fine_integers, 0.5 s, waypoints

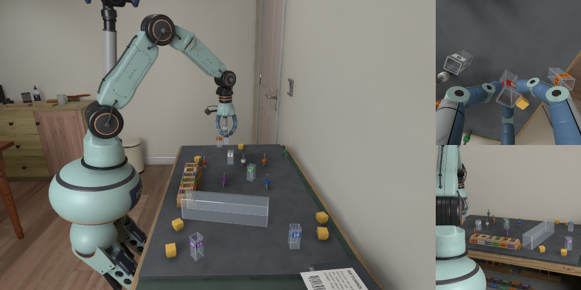R 427 251 124, 1 1 -100, 11 99 1, 24, tips 0 -18 145, 18 10 146, -19 10 146. Base. Camera 392 -961 529, 0 93 -36, 100 0 -2
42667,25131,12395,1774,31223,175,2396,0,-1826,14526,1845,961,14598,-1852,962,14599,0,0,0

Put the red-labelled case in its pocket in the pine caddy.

30328,10201,14233,417,31296,81,895,0,-1047,14173,456,303,13934,-463,305,13936,-4,-6,1
